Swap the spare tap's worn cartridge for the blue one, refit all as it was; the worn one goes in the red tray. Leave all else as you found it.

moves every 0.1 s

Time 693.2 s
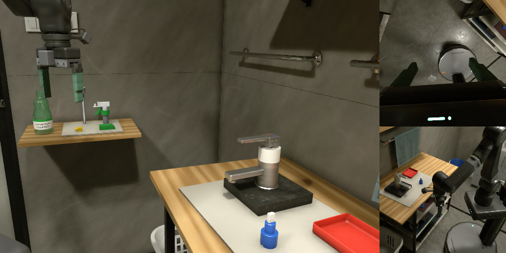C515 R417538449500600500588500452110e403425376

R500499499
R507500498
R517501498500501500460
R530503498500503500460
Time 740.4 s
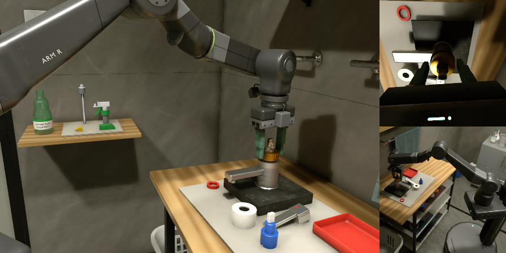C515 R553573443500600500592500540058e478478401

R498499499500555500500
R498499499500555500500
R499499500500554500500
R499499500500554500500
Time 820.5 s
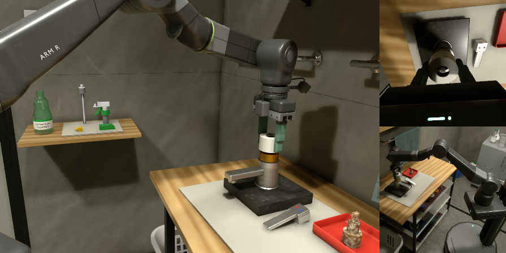C515 R553567443499600500541500409055e477476400

R498504499
R499504500
R499504500
R499504499
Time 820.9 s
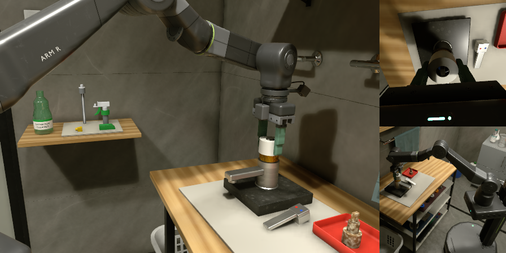C515 R552569443499600500540500409055e477477400

R498504499
R499504500
R499504500
R499504500
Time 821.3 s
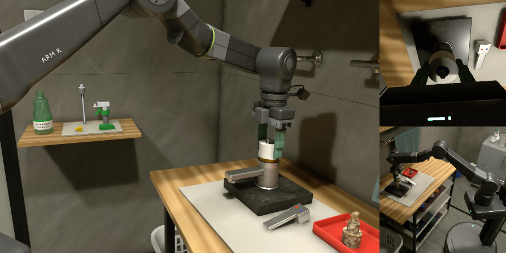C515 R553572443499600500540500409055e478478400

R498504499
R498504499
R499504500
R499504500
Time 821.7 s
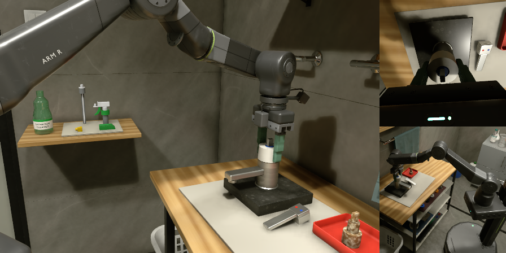C515 R552574443500600500540500409055e478479401

R499505499
R498507499
R498509499
R498512499
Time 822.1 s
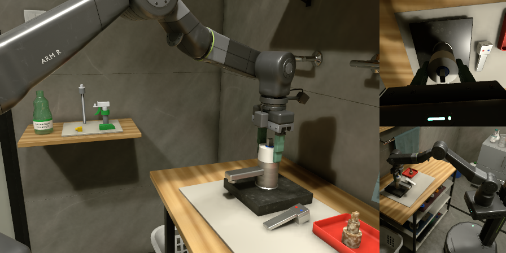C515 R552574443500600501541501409055e478479401

R498514499
R498515499
hold
R499500500
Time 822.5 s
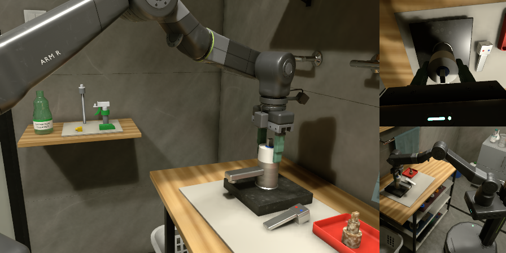C515 R553574443500600500541500409055e478479401

hold
hold
hold
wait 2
R498499499
